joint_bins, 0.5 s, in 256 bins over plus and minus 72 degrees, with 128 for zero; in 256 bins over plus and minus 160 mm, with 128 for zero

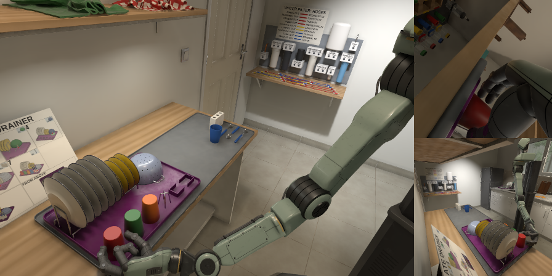R joints -88 28 42 53 34 -140, 254 744 65, 91 42 5, -42 91 0, 58, tips 19 17 148, 31 94 150, 9 93 150, -14 50 71. Torso joints 696. Base. Camera -251 767 726, 75 -42 -52, -44 -90 9

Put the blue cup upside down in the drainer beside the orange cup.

124 104 167 144 141 134 128 128 128 128 128 128 128 128 128 128 128 127 132 128 128 128 128
